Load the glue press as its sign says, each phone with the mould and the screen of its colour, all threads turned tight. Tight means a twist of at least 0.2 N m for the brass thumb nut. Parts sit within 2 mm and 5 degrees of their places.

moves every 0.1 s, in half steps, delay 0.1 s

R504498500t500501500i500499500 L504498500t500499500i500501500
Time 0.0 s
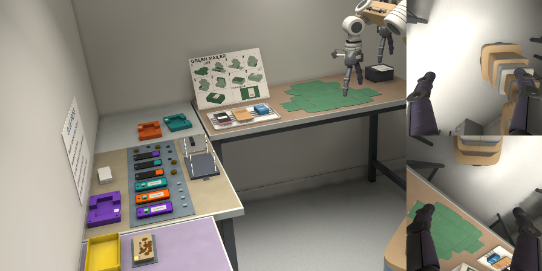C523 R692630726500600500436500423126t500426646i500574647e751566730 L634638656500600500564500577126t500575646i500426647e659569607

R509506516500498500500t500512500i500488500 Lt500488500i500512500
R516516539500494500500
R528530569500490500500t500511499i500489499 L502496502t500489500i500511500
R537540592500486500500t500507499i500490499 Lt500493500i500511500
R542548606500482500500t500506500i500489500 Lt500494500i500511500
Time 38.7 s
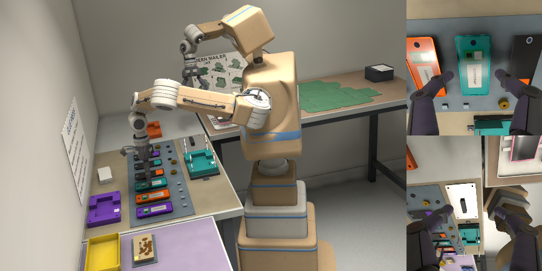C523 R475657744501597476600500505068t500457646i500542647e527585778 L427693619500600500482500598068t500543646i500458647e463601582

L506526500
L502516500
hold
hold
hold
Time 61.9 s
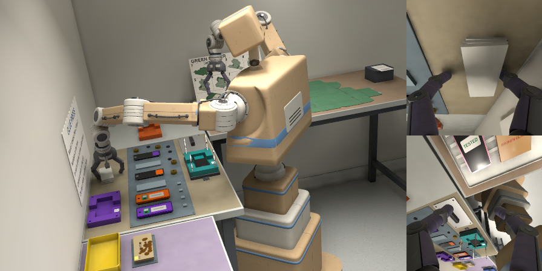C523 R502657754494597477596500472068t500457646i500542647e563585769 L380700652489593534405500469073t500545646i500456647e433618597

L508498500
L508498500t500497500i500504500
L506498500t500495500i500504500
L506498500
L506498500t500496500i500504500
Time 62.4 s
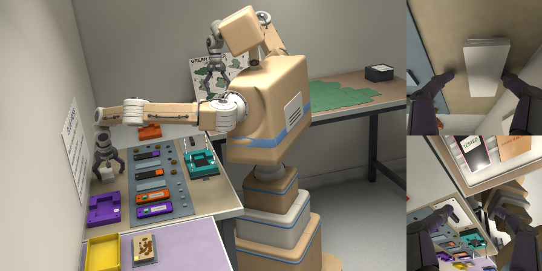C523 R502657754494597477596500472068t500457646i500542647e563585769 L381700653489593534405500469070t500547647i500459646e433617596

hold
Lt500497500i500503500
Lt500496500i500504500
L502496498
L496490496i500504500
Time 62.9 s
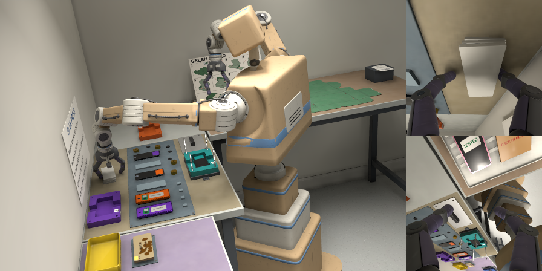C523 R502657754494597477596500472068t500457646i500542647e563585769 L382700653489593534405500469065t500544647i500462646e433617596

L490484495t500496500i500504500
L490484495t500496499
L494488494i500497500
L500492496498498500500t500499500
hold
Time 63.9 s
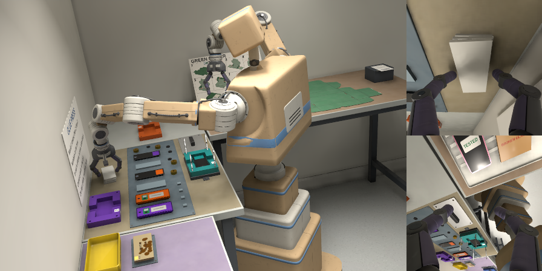C523 R502657754494597477596500472068t500457646i500542647e563585769 L379697652489594533405500468059t500538646i500463646e433616598

hold
L506498498t500495500i500505500
Lt500494500i500505500
Lt500495500i500505500
Lt500499500i500501500
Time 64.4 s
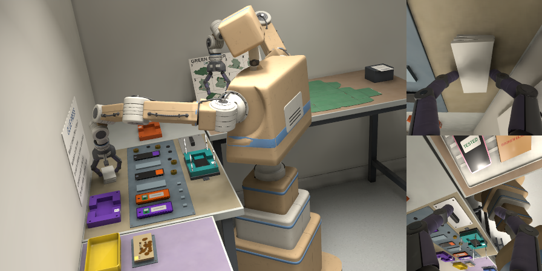C523 R502657754494597477596500472068t500457646i500542647e563585769 L379697652489594533405500468048t500532646i500467647e433616598

Lt500497499i500506499
Lt500493498i500511498
hold
L504496500t500492498i500511498
L504490500
L506480498500502500500
L518464497500514500500
L534452498500532500500
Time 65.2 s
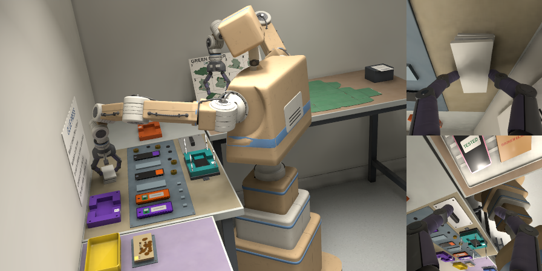C523 R502657754494597477596500472068t500457646i500542647e563585769 L380695652489594533405500469045t500531646i500469647e433614597

L560454497500560500500
L584460498500582500500
L598468499500594500500
L604472498500600500500e509474512
L602476499500600498500e507482528
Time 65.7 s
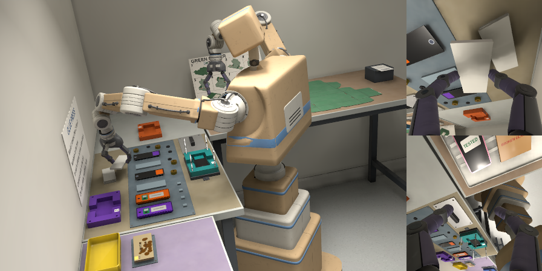C523 R502657754494597477596500472068t500457646i500542647e563585769 L399685652510594533405499532045t500531646i500469647e435604593

L604474502500604498500e510480538
L602474503500602498500
L606474502498602498500
L606474502498600500500e527462557
L604476502500600500500
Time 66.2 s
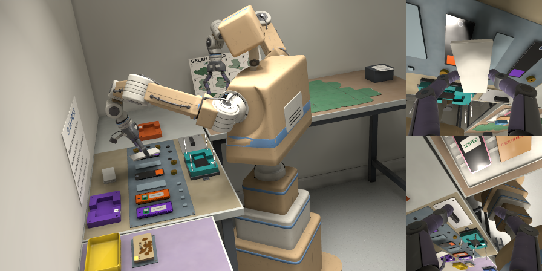C523 R502657754494597477596500472068t500457646i500542647e563585769 L423679652532594514461500592045t500531646i500469647e439597600

L606476502500602498500
L606476500498600498500
L608474500498600498500
L606474500500600498500
L606478500500600498500
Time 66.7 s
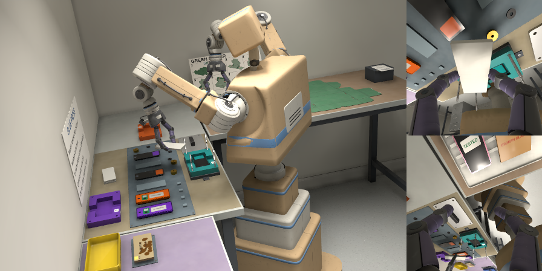C523 R502657754494597477596500472068t500457646i500542647e563585769 L453673652528594480556500583045t500531646i500469647e453582615

L606486500500598500500
L592520499500586500500
L574556498500568498500
L544576498500540498500
L518576499502516498500
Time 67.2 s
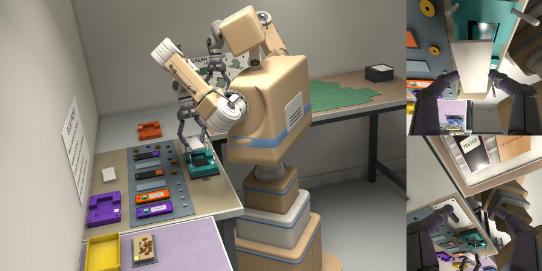C523 R502657754493597477596500472068t500457646i500542647e562585769 L475676652508594466597501525045t500531646i500469647e464579626

L504558498
L502538498
L502516498
hold
L500498496
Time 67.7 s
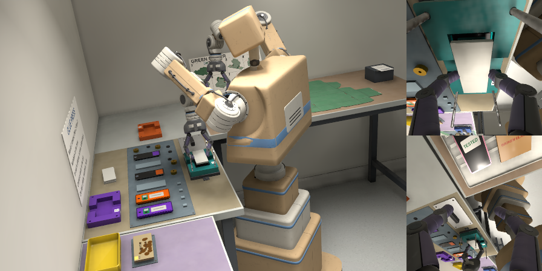C523 R502657754493597477596500472068t500457646i500542647e563585769 L477690652506594466598500518045t500531646i500469647e462587633

hold
hold
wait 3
L500498496
L498498496
hold
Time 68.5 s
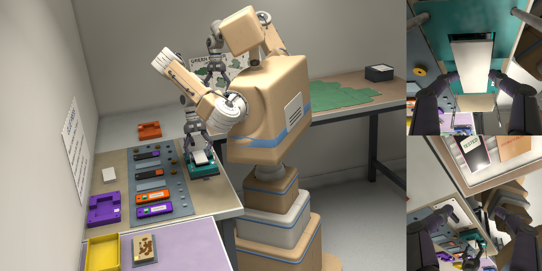C523 R502657754493597477596500472068t500457646i500542647e563585769 L477690652506594466598500518045t500531646i500469647e461587632

hold
hold
L504506498500500502500
L504514500498500504500
L502514500
L502512498
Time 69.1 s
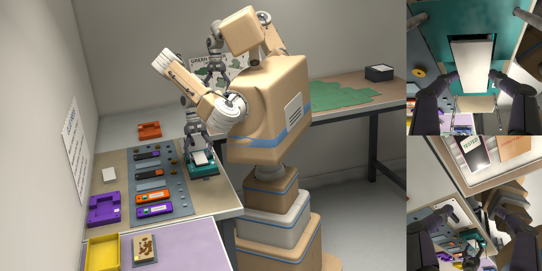C523 R502657754493597477596500472068t500457646i500542647e563585769 L477692652505594465598502518045t500531646i500469647e462589634

hold
hold
hold
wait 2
L500498498t500497500i500506499
Lt500499500i500501500
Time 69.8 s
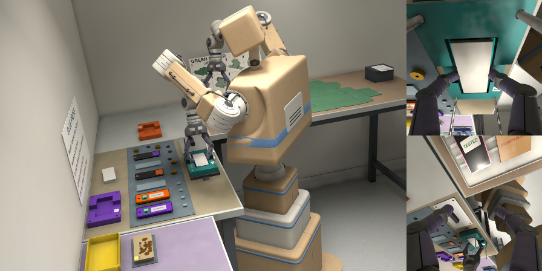C523 R502657754493597477596500472068t500457646i500542647e563585769 L477694652505594465598502518045t500531646i500469647e462590635

L502496498t500502500i500498500
L502488498t500504500i500496500
L502464498t500507500i500494500
L500438496
L494408494502492500500t500503500i500497500
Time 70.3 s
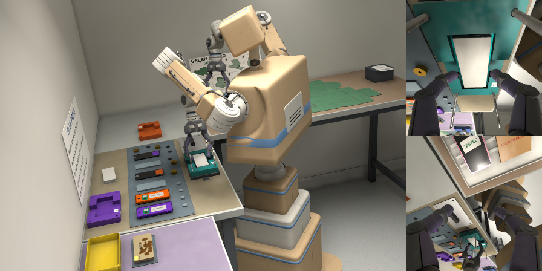C523 R502657754494597477596500472068t500457646i500542647e563585769 L477689652504594465598502518056t500537646i500464647e462588634

L485394489502478500500
L465416478502448500500
L444450467502418500500e454490418
L430484462502402502500
L428504460502400504500
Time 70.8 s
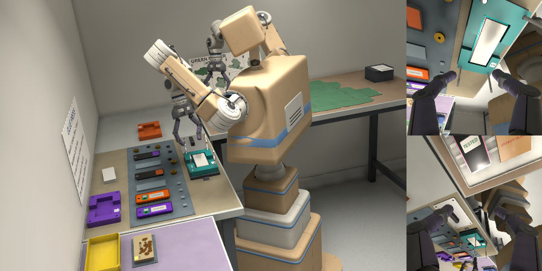C523 R502657754493597477596500472068t500457646i500542647e562585769 L468670647518595473581501559059t500538646i500462647e458577616

L432514460502400504500
L434514459502398504500
L434514459502398506500
L434512459500400506500
L434514459498400506500e488530417
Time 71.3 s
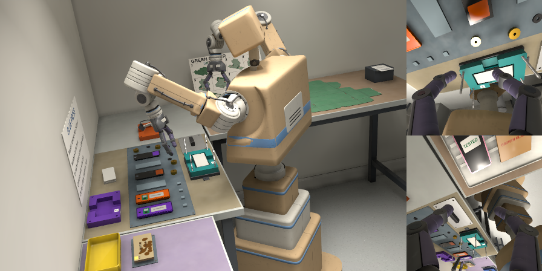C523 R502657754493597477596500472068t500457646i500542647e563585769 L448674637529596501493501600059t500538646i500462647e443588584

L436514461498402506500e494532424
L436512463496400506500e492544428
L436512461496400506500
L436512463496400506500
L436512463496398504500
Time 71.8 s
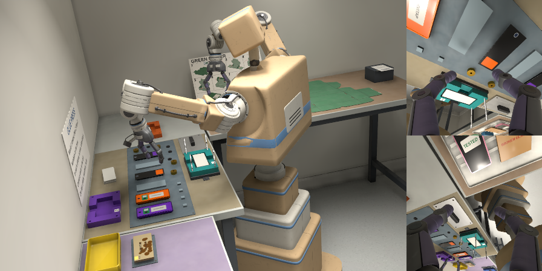C523 R502657754494597477596500472068t500457646i500542647e563585769 L430678628514597519417501556059t500538646i500462647e442598565

L436512465494398502500
L436512465494398502500e501512486
L436512467494400500500
L436512467494402500500
L436512465494400500500
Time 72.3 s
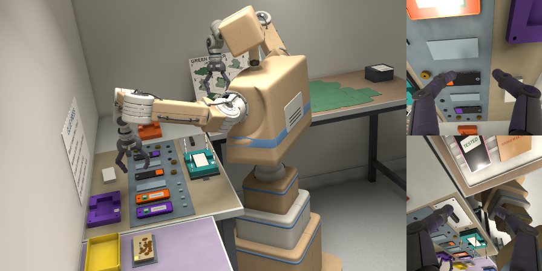C523 R502657754494597477596500472068t500457646i500542647e563585769 L412682619495598518405501468059t500538646i500462647e442602560

L436512465494398498500
L436512467496400498500e486502533
L436512469496400498500e484498543
L438512469496402498500e483502549
L442512471498410498500e483508549
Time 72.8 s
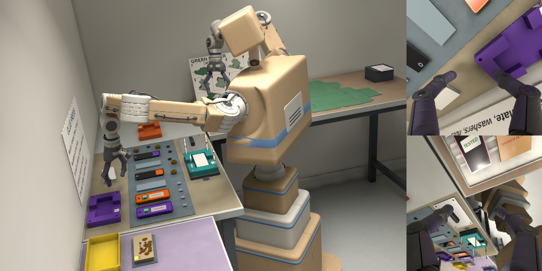C523 R502657754494597477596500472068t500457646i500542647e563585769 L394686610487599505468500405059t500538646i500462647e438604568

L453512474500426498500
L463512480500440498500
L475516485500458500500
L486516493500476500500
L496510496498490500500
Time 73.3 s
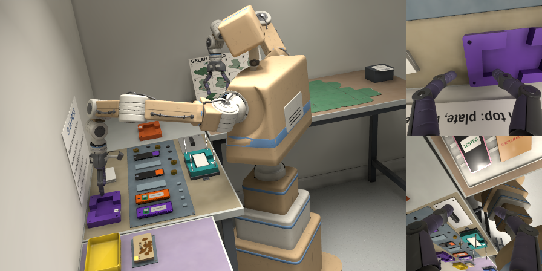C523 R502657754494597477596500472068t500457646i500542647e563585769 L385691605489599499516500401059t500538646i500462647e435607576

hold
hold
hold
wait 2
L504496502
hold
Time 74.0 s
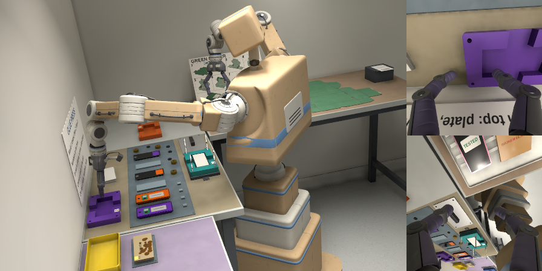C523 R502657754494597477596500472068t500457646i500542647e563585769 L384691605488599497517499401059t500538646i500462647e435608577

hold
hold
L506516500502500500500t500495500i500505500
L510534499502498502500
L508536498t500495500i500505500
L504524500t500495500i500505500
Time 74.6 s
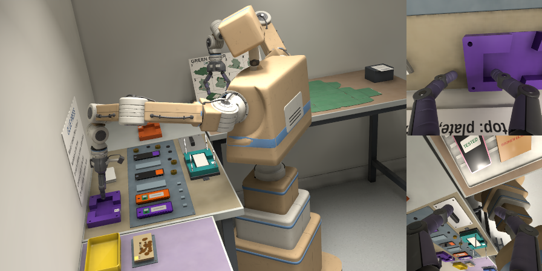C523 R502657754494597477596500472068t500457646i500542647e563585769 L385695605488599498518500402053t500535646i500465647e435610575

L504512500t500497499i500504499
Lt500494498i500509498
Lt500498500i500503500
Lt500495499i500506499
Lt500501501i500498501
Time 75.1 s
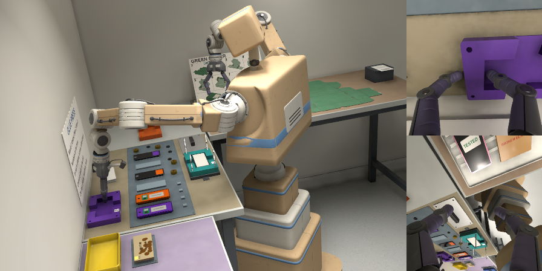C523 R502657754494597477596500472068t500457646i500542647e563585769 L386699605488599498518500402038t500528645i500473646e435612575

hold
Lt500497501i500503501
hold
L502496500t500495500i500505500
Lt500495500i500505500
Lt500495500i500505500
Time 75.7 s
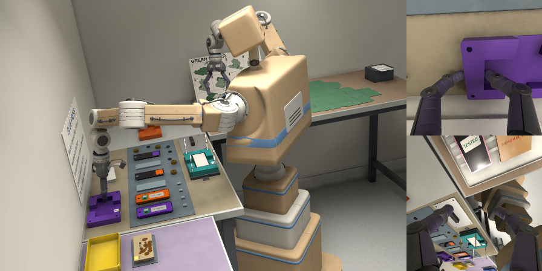C523 R502657754494597477596500472068t500457646i500542647e563585769 L386699605488599498518500402028t500523647i500478647e435612575

Lt500500499i500502500
Lt500490496i500515494
Lt500479491i500529486
Lt500471487i500539479
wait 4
L502494498
L502492498
L502484500
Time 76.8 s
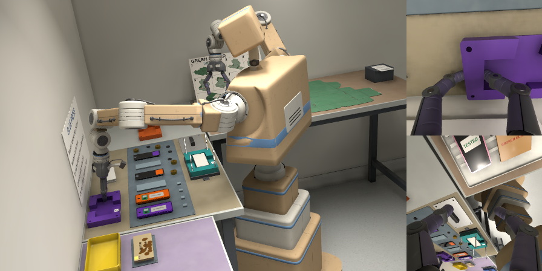C523 R502657754494597477596500472068t500457646i500542647e563585769 L385698605488599498518501402024t500521645i500479646e435612575

L506474502
L517462513500502500500
L533454526498504500500
L557452551498508498500
L576454572498510498500e505462528
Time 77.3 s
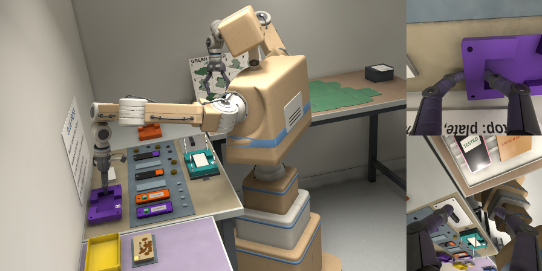C523 R502657753494597477596500472068t500457646i500542647e563585769 L390691609487599499516501401024t500521646i500480645e436607574

L589458583498510500500e508454540
L595462587496512500500e511448553
L597464591496512498500e511454563
L595464589498512498500e516454571
L597466587498512498500e520456577
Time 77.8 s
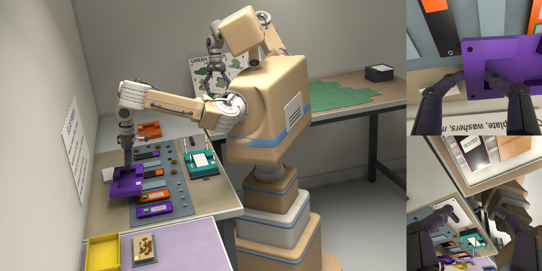C523 R502657754494597477596500472068t500457646i500542647e563585769 L413681632487599498506499400024t500521646i500480645e439595586

L597464589498512498500e524460583
L597464589498512498500e531462588
L595466589498512498500e543458592
L597464589498512498500e549464594
L595466585498512498500e549476590
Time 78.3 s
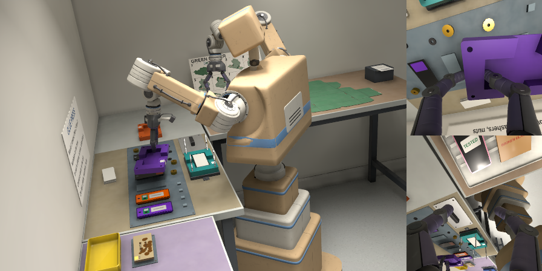C523 R502657754494597477596500472068t500457646i500542647e563585769 L438673655487599498495498400024t500521646i500480645e449583607

L589466583498512500500e553484585
L584468580498512500500e556488581
L574472566498510498500e554492569
L561478555498508498500e547496558
L544486536500506500500e536500540
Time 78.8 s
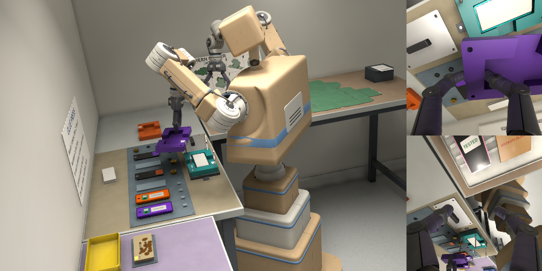C523 R502657754493597477596500472068t500457646i500542647e563585769 L459666676487599498485496401024t500521646i500480645e462580626

L527492523e525502527
L515496509
hold
L502498496498500500500
hold
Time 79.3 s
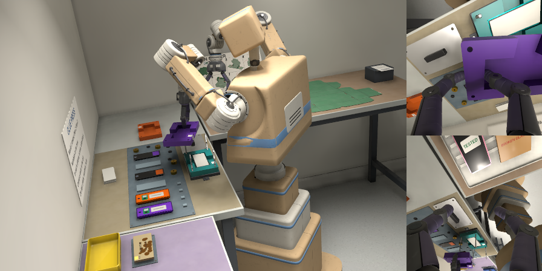C523 R502657754494597477596500472068t500457646i500542647e563585769 L464665681487599499483497402024t500521646i500480645e465580629

hold
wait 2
L500496496
L500496494
Li500537481
hold
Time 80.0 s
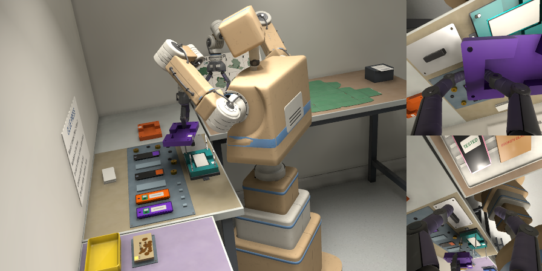C523 R502657754493597477596500472068t500457646i500542647e563585769 L464665680487599498483496402024t500521646i500480645e465580629

L500498496498500500500
hold
L502496496 B499498503
B498493515
B495484532
B493476548
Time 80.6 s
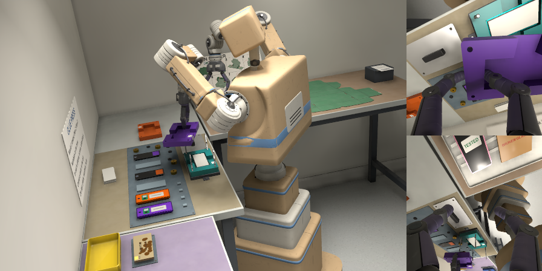C523 R500657754494597477597500475068t500457646i500542647e560585772 L464665679487599498486496401024t500521646i500480645e469580628

B492470560
B491466568
B491466568
B492468563
B493474552
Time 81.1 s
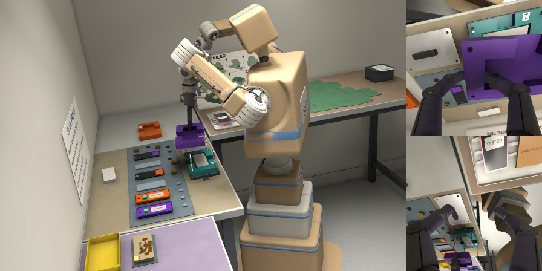C523 R489657754499597476600500497068t500457646i500542647e541585784 L471665673488599495508496400024t500521646i500480645e486580623

B494480540
B497490521
hold
hold
hold
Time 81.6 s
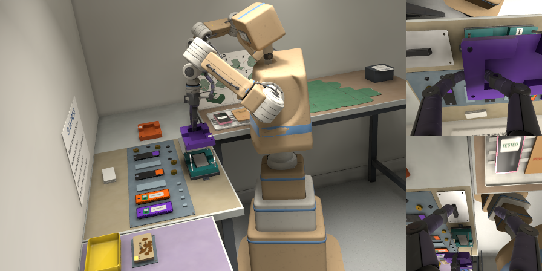C523 R483657752502597476600500507068t500457646i500542647e535585787 L473665670489599494518496402024t500521646i500480645e492580622

hold
hold
hold
hold
L504510498
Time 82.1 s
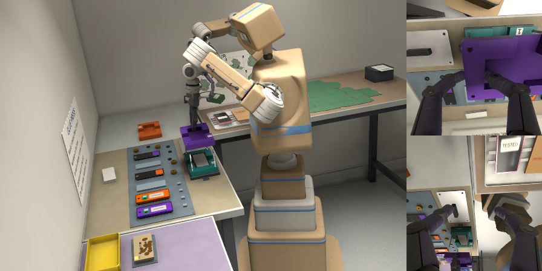C523 R484657752502597476600500507068t500457646i500542647e535585787 L473665670489599494518496402024t500521646i500480645e492580622

L506520500
L504516500
hold
hold
hold
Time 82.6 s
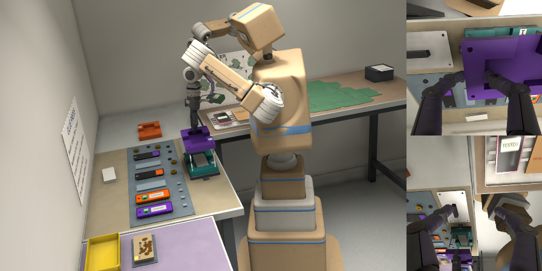C523 R484657752502597476600500507068t500457646i500542647e535585787 L473668671489599494518496402024t500521646i500480645e490582623

hold
L504502498498500500500t500472486i500536482
L502508498496500500500
L502508498
L502504498496500500500
hold
